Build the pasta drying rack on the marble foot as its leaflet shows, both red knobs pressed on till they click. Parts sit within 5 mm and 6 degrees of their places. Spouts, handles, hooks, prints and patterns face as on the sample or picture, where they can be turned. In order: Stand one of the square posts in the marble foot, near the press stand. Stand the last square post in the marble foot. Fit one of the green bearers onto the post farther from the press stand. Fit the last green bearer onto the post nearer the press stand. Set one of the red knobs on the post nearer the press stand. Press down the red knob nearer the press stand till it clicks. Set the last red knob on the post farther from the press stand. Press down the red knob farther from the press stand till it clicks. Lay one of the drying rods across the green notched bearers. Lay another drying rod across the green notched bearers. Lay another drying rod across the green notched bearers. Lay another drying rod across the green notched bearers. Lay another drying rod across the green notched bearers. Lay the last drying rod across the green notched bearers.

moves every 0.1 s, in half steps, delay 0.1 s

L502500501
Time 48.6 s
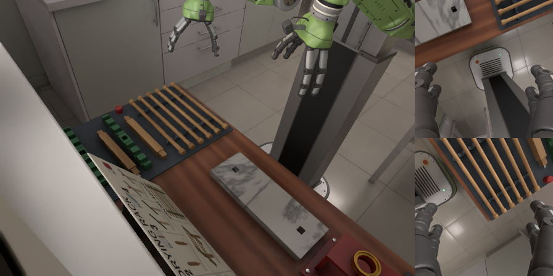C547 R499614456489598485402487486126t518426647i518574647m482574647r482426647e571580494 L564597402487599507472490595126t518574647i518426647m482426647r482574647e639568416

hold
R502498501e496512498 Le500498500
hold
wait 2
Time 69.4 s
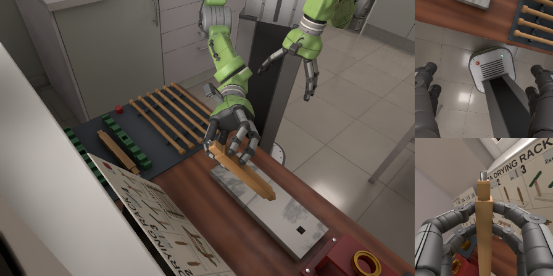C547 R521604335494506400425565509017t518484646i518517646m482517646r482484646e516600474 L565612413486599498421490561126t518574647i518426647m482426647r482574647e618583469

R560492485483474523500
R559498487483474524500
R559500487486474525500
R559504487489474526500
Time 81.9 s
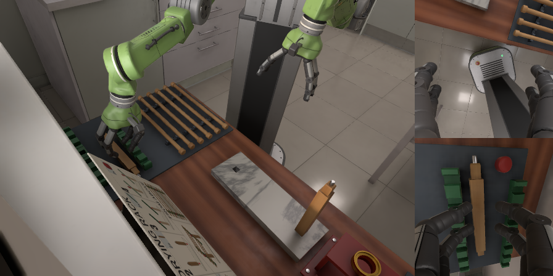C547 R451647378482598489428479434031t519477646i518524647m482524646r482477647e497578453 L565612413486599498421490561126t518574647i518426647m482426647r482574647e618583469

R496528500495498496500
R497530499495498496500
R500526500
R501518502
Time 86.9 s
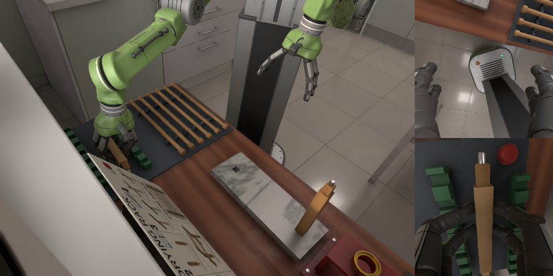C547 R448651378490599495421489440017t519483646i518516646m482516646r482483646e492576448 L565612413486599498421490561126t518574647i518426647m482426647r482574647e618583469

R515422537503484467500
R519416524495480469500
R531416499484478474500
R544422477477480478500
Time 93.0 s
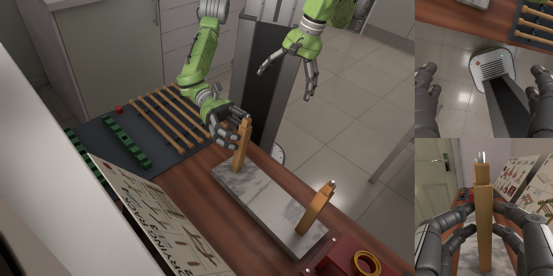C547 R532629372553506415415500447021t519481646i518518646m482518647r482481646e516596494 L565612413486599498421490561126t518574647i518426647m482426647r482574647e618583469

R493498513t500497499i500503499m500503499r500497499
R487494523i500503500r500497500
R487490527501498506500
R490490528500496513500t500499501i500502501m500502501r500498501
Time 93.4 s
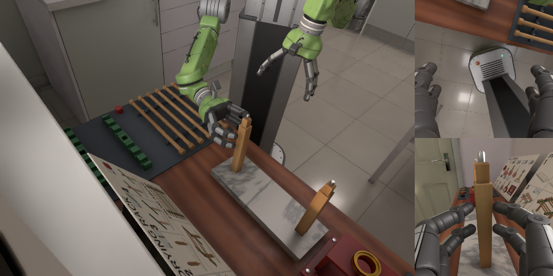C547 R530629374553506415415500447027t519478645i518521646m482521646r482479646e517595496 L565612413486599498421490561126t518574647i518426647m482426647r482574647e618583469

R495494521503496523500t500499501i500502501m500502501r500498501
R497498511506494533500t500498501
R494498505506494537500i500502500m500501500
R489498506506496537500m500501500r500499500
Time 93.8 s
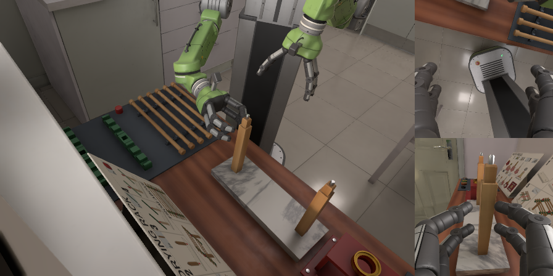C547 R529628379554517417418488444030t519477646i518523647m482523646r482477647e518592500 L565612413486599498421490561126t518574647i518426647m482426647r482574647e618583469

R484496504504498538500
R481494503504498538500
R476494501504498538500
R473492500504498538500
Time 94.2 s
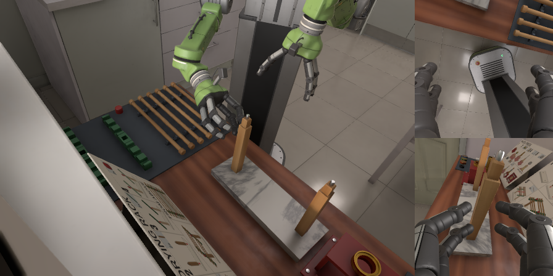C547 R526628380549534419425468442033t519476646i518524647m482524646r482476647e519589501 L565612413486599498421490561126t518574647i518426647m482426647r482574647e618583469

R470492498506498537500
R467492497507496539500
R467494497507496539500
R466496495508494537500
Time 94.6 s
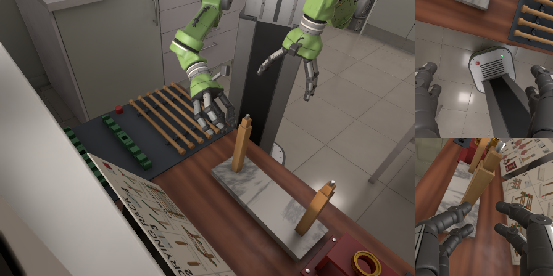C547 R519627379538550422438451438033t519476646i518524647m482524646r482476647e518586501 L565612413486599498421490561126t518574647i518426647m482426647r482574647e618583469

R465500493510492536500
R464504492512490536500
R468510494515488533500
R469512493517486532500
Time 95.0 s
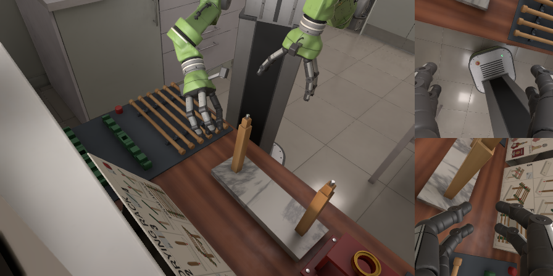C547 R511627378528564428457441432033t519476646i518524646m482524646r482476647e517584497 L565612413486599498421490561126t518574647i518426647m482426647r482574647e618583469

R471516492518484529500
R476518492519482528500
R478520493522480525500
R478520493523476522500
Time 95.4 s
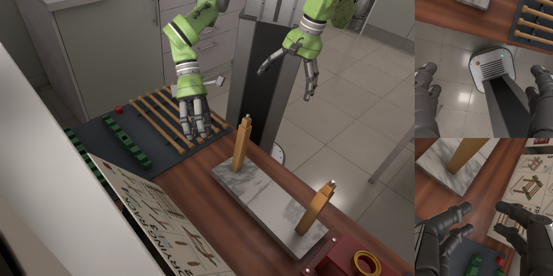C547 R505631377520577440479443420033t519476646i518524646m482524646r482476647e514584488 L565612413486599498421490561126t518574647i518426647m482426647r482574647e618583469

R479516495522474520500
R480514497521474518500
R480512497521474518500
R480510497519474515500
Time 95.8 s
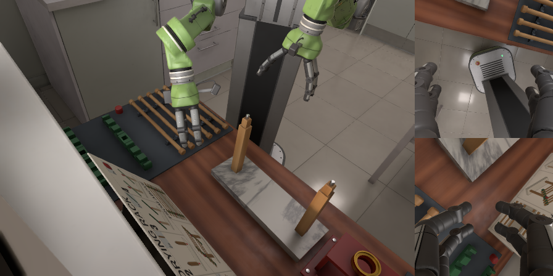C547 R500635376517588456502455411033t519476646i518524646m482524646r482476647e511582477 L565612413486599498421490561126t518574647i518426647m482426647r482574647e618583469

R488504499512482510500
hold
hold
hold
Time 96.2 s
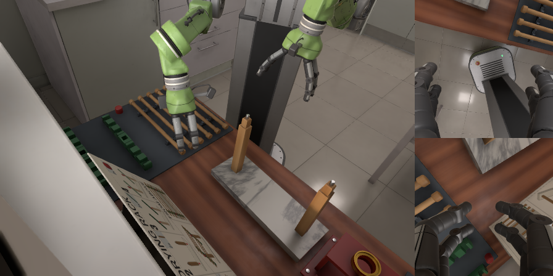C547 R497637375515593467517464408033t519476646i518524646m482524646r482476647e509581471 L565612413486599498421490561126t518574647i518426647m482426647r482574647e618583469

hold
hold
R500500500
hold
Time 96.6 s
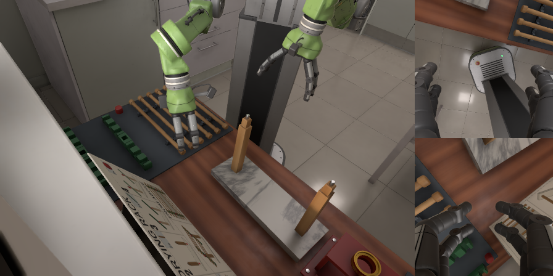C547 R497637376515593467517464408033t519476646i518524646m482524646r482476647e509581471 L565612413486599498421490561126t518574647i518426647m482426647r482574647e618583469

R501500502
hold
hold
R491500500509488504500
R481502499517476511500
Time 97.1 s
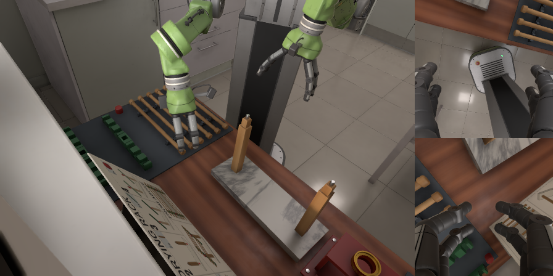C547 R497637376515593467517464408033t519476646i518524646m482524646r482476647e509581471 L565612413486599498421490561126t518574647i518426647m482426647r482574647e618583469

R474500498518470513500
R473498500518468513500
R470494502517466511500
R469492505517466511500
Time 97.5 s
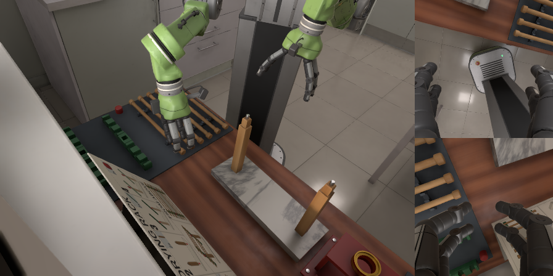C547 R492638376512598483541480411033t519476646i518524646m482524646r482476647e506578461 L565612413486599498421490561126t518574647i518426647m482426647r482574647e618583469

R467492506516468510500
R463490508516468510500
R460490510516466510500
R458490511516466510500
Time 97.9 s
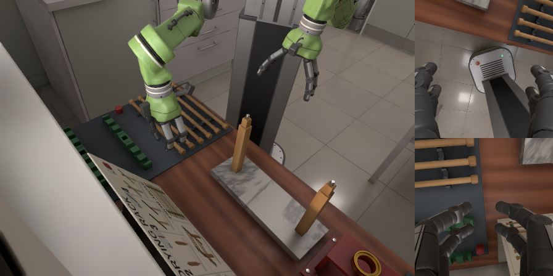C547 R484636377508600498563494422033t519476646i518524646m482524646r482476647e503574453 L565612413486599498421490561126t518574647i518426647m482426647r482574647e618583469

R457490513515466508500
R455490517515466508500
R450490521515466508500
R448492525515466508500
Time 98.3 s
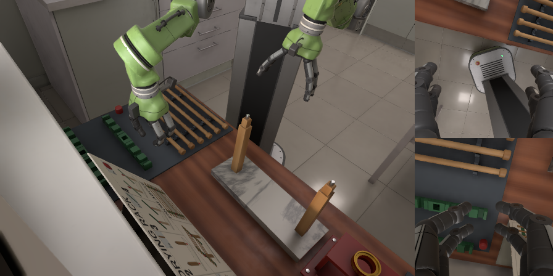C547 R474634380501599511580506441033t519476646i518524646m482524646r482476647e500571447 L565612413486599498421490561126t518574647i518426647m482426647r482574647e618583469

R444496531517466507500
R441498538519466506500
R438502546518466504500
R436504554518468504500
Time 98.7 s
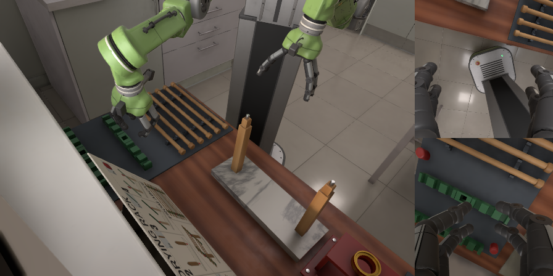C547 R461634387493597523592515464033t519476646i518524646m482524646r482476647e496571445 L565612413486599498421490561126t518574647i518426647m482426647r482574647e618583469

R435508566521468505500e489526517
R433512575522468507500
R435516583521470505500
R438514589521474505500
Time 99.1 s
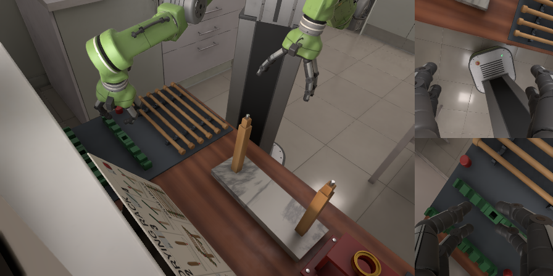C547 R447636402483593534597521490033t519476646i518524646m482524646r482476647e494576448 L565612413486599498421490561126t518574647i518426647m482426647r482574647e618583469

R444514592522476504500
R451514596522478504500
R454512598521478505500
R459508603522478507500
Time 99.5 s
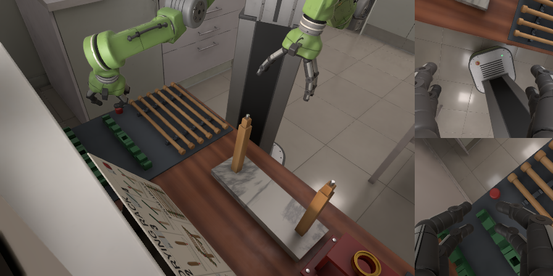C547 R434639422475586544597523510033t519476646i518524646m482524646r482476647e493582457 L565612413486599498421490561126t518574647i518426647m482426647r482574647e618583469

R464498604523480506500
R468490603523482506500
R476486587519484506500
R484488569516486505500
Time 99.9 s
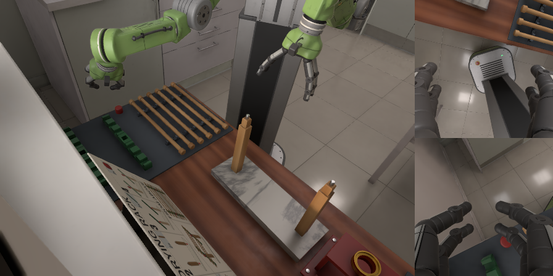C547 R426638444465578552593523528033t519476646i518524646m482524646r482476647e497589469 L565612413486599498421490561126t518574647i518426647m482426647r482574647e618583469

R491500543514492502500
R497514520511496499500
R500514504
R500506500502500499500
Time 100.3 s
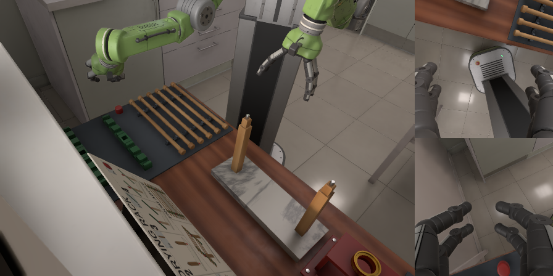C547 R424639452462573557591521535033t519476646i518524646m482524646r482476647e500591473 L565612413486599498421490561126t518574647i518426647m482426647r482574647e617583468

hold
hold
B500500501
B501501509
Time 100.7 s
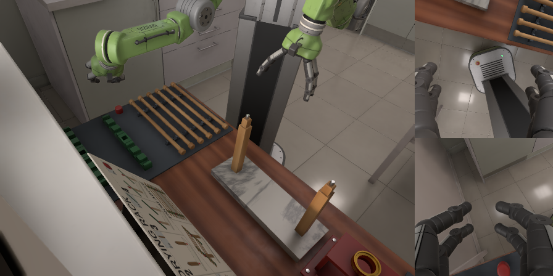C547 R424640452462573557591520535033t519476646i518524646m482524646r482476647e500592473 L565612413486599498421490561126t518574647i518426647m482426647r482574647e617583468

B503501525
B504502543
B506503557
B507505565
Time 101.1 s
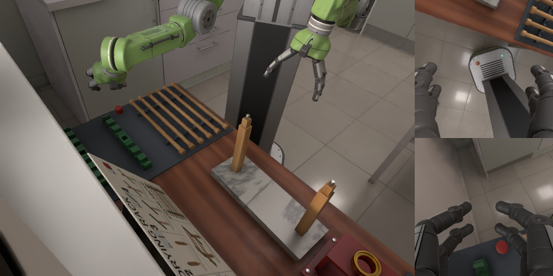C547 R428640438457573553588520543033t519476646i518524646m482524646r482476647e501592467 L572612412486599497416490553126t518574647i518426647m482426647r482574647e619583471

B507505567
B506504564
B505503554
B504502541
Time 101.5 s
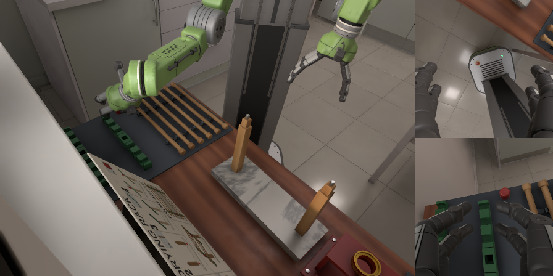C547 R443639408448573544578520559033t519476646i518524646m482524646r482476647e508592452 L589612410487599494407490536126t518574647i518426647m482426647r482574647e623583478

B502501524
hold
hold
hold
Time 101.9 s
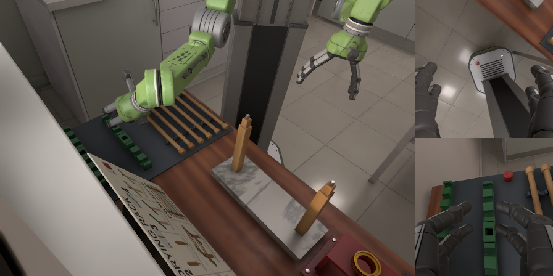C547 R448639400445573541574521564033t519476646i518524646m482524646r482476647e512592446 L593612411487599493405490531126t518574647i518426647m482426647r482574647e624583481

hold
hold
R502510500
R502526500
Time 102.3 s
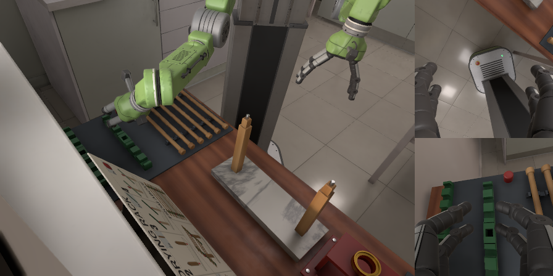C547 R448640400445573541575520563033t519476646i518524646m482524646r482476647e512592446 L593612411488599493405490531126t518574647i518426647m482426647r482574647e624583481

R502544498
R502554498
R502552498
R504544497
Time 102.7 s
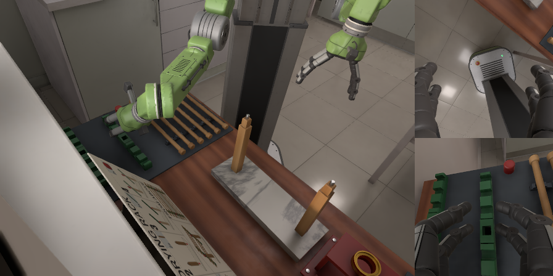C547 R448650400445573541575520563033t519476646i518524646m482524646r482476647e511593445 L593612411488599493405490531126t518574647i518426647m482426647r482574647e624583481

R502534500
R502526502
R500514502
hold
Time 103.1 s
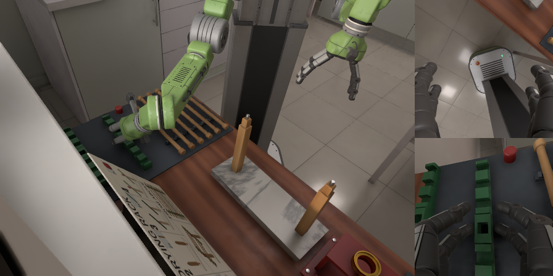C547 R448656399445573541575520563033t519476646i518524646m482524646r482476647e511595443 L593612411488599493405490531126t518574647i518426647m482426647r482574647e624583481

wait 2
Rt500502500i500497500m500498501r500503500
Rt500505500i500495500m500496500r500505500
Rr500505500
Rt500505500i500495500m500495500r500505500
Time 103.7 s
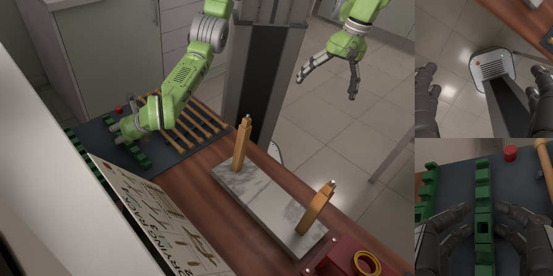C547 R448657399445573541575520563028t519478646i518522646m482522646r482478647e511595443 L593612411487599493405490531126t518574647i518426647m482426647r482574647e624583481

R500498502500500502500t500502499i500496499m500496499r500505498
Rt500509497i500486495m500485495r500515494
Rt500515493i500477489m500475489r500525488
Rt500514494i500479490m500474488r500526488
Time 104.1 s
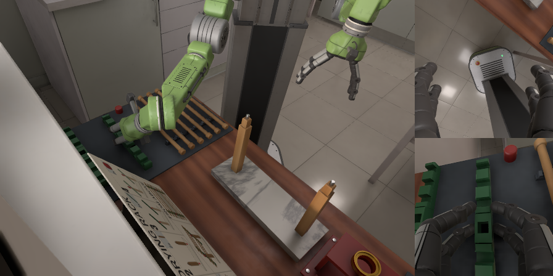C547 R448657399445572541574521563015t519484645i518515645m482519646r482481646e511595443 L593612411488599493405490531126t518574647i518426647m482426647r482574647e624583481

Rt500506497i500490495m500477490r500523490
Rt500498501i500502502m500486495r500514495
Rt500491503i500512505m500496499r500504499
Rt500491503i500513505m500497499r500502500
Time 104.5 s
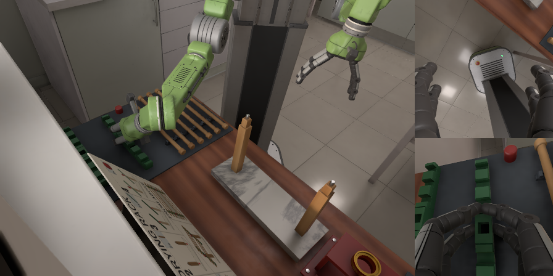C547 R448657399445572541574521564000t519490643i518505641m482519646r482482646e511595443 L593612411488599493405490531126t518574647i518426647m482426647r482574647e624583481

Rt500495501i500508502m500494498r500505498
Rt500504498i500495497m500487495r500513495
R500486502t500512495i500483492m500478490r500522490
R502470502t500517492i500477488m500470485r500530485
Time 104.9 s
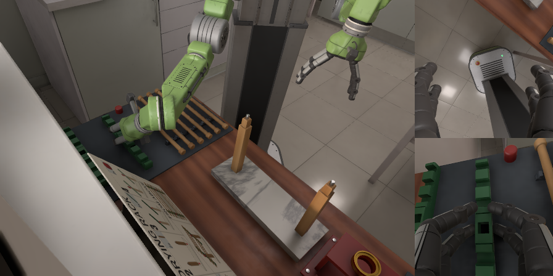C547 R448656399445572541574521564008t519486644i518511643m482519646r482482645e511595443 L593612411488599493405490531126t518574647i518426647m482426647r482574647e624583481

R502448500500498500500t500512495i500483492r500529486
R504430497500494498500t500505498i500493497m500475489r500524489
R507410489500484498500t500498501i500503502m500484495r500515495
R509400480500474498500t500491503i500512505m500494499r500505499
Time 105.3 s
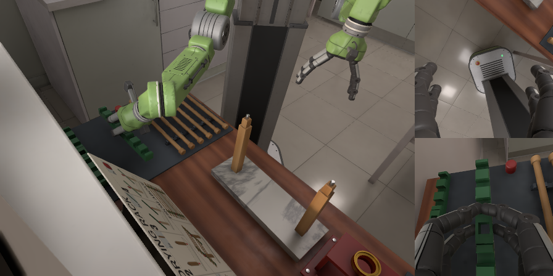C547 R449645398444573539572520566000t519492642i518503640m482519646r482483645e512593445 L593612411488599494405490531126t518574647i518426647m482426647r482574647e624583481

R512402472502468498500t500490503i500514505m500497499r500502500
R517404463502466498500t500495502i500508503m500493498r500505499
R524408456502464498500t500505498i500494497m500484494r500514495
R529416451502464498500t500514494i500480490m500474488r500525488
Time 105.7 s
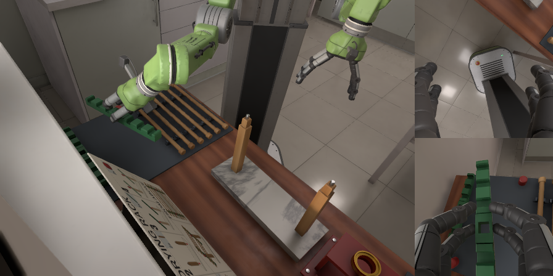C547 R451624391437574525555519582016t519483645i518515645m482520646r482482646e514590448 L593612411488599493405490531126t518574647i518426647m482426647r482574647e624583481

R535420449502464498500t500517492i500476487m500469484r500531484
R539424446502464498500t500511496i500485493m500471486r500529486
R547428445500462498500t500502500i500498500m500479492r500520492
R555434444500462498500t500495502i500507503m500489496r500510496
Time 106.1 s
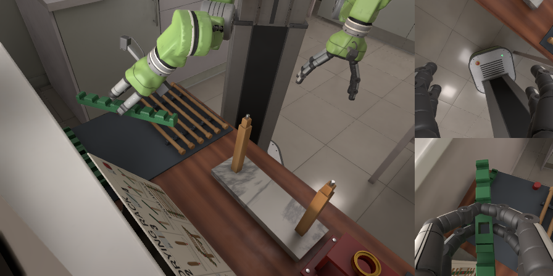C547 R458609381434575510534517592000t519492642i518503639m482518646r482483645e515586446 L593612411488599493405490531126t518574647i518426647m482426647r482574647e624583481

R563442447502464500500t500489503i500514505m500497499r500502500
R568448450502464500500m500497499
R577454457500462500500t500499500i500502501m500490497r500509497
R584460464500462500500t500510496i500487494m500480492r500520492
